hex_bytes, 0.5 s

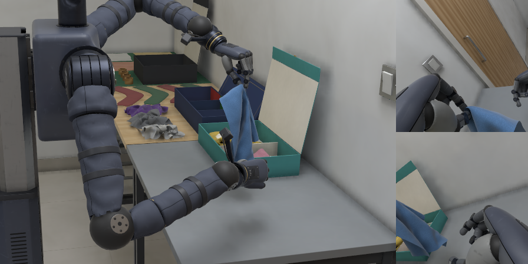R 147 601 1548, -15 38 91, 98 -4 18, 25, tips 15 19 124, 15 75 125, 6 44 74, -10 40 66, -21 39 60. L 138 404 1694, 30 93 -22, -74 37 56, 0, tips 16 -41 123, 17 -56 124, 6 -45 63, -10 -43 56, -22 -42 51. Base. Camera 1556, 1 31 95, 100 -2 0

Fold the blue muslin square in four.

800800800800800800BCF800800800800800800800800800800800800800800800800800800800800800FFF800800800800800800800800800800800800800800800800800800
